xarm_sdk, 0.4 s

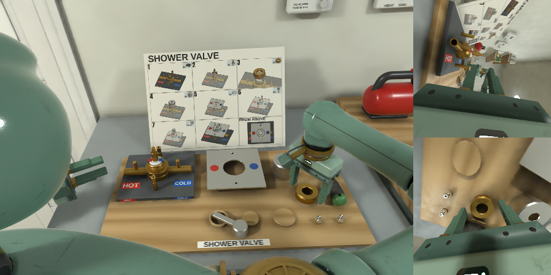R 469 -409 40, -1 -1 -100, 78 62 -1, 72. L 502 99 115, 43 -90 0, 0 0 100, 26. Base. Camera -15 -179 599, 78 2 -62, -1 -100 -5
right.set_servo_cartesian([469.2, -408.5, 40.1, -179.2, 0.0, 128.5])
right.set_gripper_position(553)
left.set_servo_cartesian([502.0, 98.8, 115.4, 89.9, 0.1, 25.7])
left.set_gripper_position(201)
base.move(0.0, 0.0, 0.0)

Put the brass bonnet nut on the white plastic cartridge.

right.set_servo_cartesian([469.4, -408.0, 28.3, -179.3, 0.1, 128.6])
left.set_servo_cartesian([502.0, 98.8, 115.5, 89.9, 0.1, 25.7])
